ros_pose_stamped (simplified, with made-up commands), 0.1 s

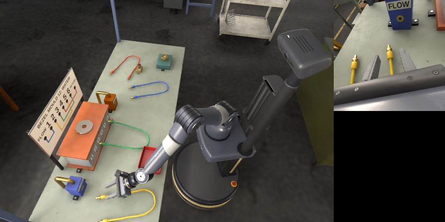R 717 286 904, 84 6 -54, 7 -100 0, 45. Base. Camera 523 639 1975, -13 -60 -79, -99 16 4
pose: {position: {x: 0.7171, y: 0.2860, z: 0.9036}, orientation: {x: -0.878, y: -0.033, z: -0.477, w: 0.017}}
gripper: {position: 0.0449}
base: {forward: 0.0000, left: 0.0000, turn_left: 0.000}

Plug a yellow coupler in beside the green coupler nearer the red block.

pose: {position: {x: 0.7345, y: 0.2919, z: 0.8878}, orientation: {x: -0.879, y: -0.014, z: -0.476, w: 0.009}}
gripper: {position: 0.0341}
